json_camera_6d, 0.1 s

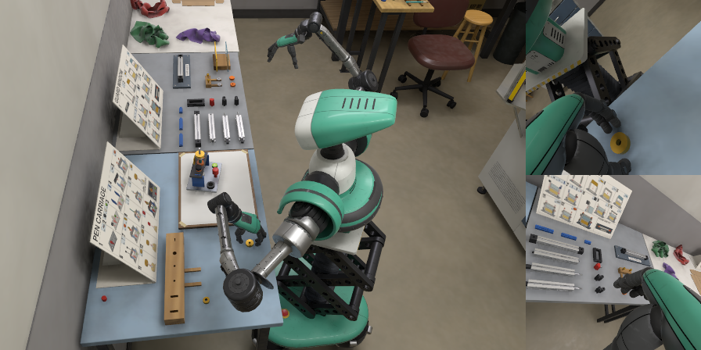R 83 -467 1747, -6 68 73, -92 -31 22, 96, tips 15 -12 123, 21 106 124, 4 106 125, -13 107 122, -28 104 102. L -49 239 1522, -6 67 74, -100 -5 -4, 42, tips 15 -18 124, 24 -76 125, 7 -75 125, -10 -40 66, -21 -39 60. Base. Camera 1286, 6 -68 -73
{"right": {"position": [0.083, -0.467, 1.747], "rotation": [-0.377, 0.659, -0.651, -0.924, -0.314, 0.218], "gripper": 0.096, "thumb": [0.015, -0.012, 0.123], "index": [0.021, 0.106, 0.124], "middle": [0.004, 0.106, 0.125], "ring": [-0.013, 0.107, 0.122], "little": [-0.028, 0.104, 0.102]}, "left": {"position": [-0.049, 0.239, 1.522], "rotation": [-0.010, 0.737, -0.676, -0.998, -0.048, -0.037], "gripper": 0.042, "thumb": [0.015, -0.018, 0.124], "index": [0.024, -0.076, 0.125], "middle": [0.007, -0.075, 0.125], "ring": [-0.010, -0.040, 0.066], "little": [-0.021, -0.039, 0.060]}, "base": [0.000, 0.000, 0.000]}

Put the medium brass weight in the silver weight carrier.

{"right": {"position": [0.083, -0.467, 1.748], "rotation": [-0.377, 0.658, -0.651, -0.924, -0.314, 0.218], "gripper": 0.096, "thumb": [0.015, -0.012, 0.123], "index": [0.021, 0.106, 0.124], "middle": [0.004, 0.106, 0.125], "ring": [-0.013, 0.107, 0.122], "little": [-0.028, 0.104, 0.102]}, "left": {"position": [-0.049, 0.242, 1.525], "rotation": [-0.009, 0.737, -0.676, -0.998, -0.047, -0.038], "gripper": 0.042, "thumb": [0.015, -0.017, 0.124], "index": [0.024, -0.076, 0.125], "middle": [0.007, -0.075, 0.125], "ring": [-0.010, -0.040, 0.066], "little": [-0.021, -0.039, 0.060]}, "base": [0.000, 0.000, 0.000]}
